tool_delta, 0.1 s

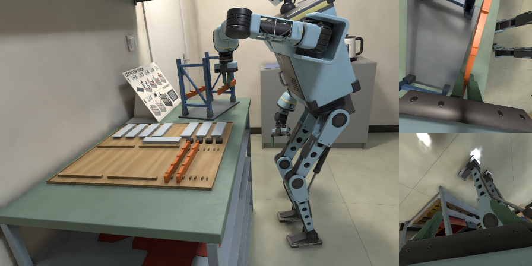R 490 817 1733, -17 83 -53, 76 -23 -61, 110. L 116 284 1383, 0 100 0, 91 0 -42, 10. Base. Camera 1271, -4 36 93, 99 10 0

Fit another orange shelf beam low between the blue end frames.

R500500500500500500500 L501492500500500501490 B500500500
